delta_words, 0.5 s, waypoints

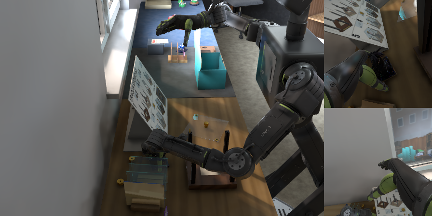R 28 477 1237, -50 47 -72, -86 -35 37, 96, tips 15 -12 123, 21 106 124, 4 106 125, -13 107 122, -28 104 102. L -44 936 1049, 0 100 2, 26 2 -97, 93, tips 15 9 124, 23 -97 127, 6 -102 126, -10 -40 66, -21 -39 60. Camera 1754, -1 54 84, 100 2 0

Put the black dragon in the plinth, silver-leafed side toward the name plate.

R right 0 tipaway 0 L right 1 down 7 open 1t500500500i500495498m501500500r500500500l500500500
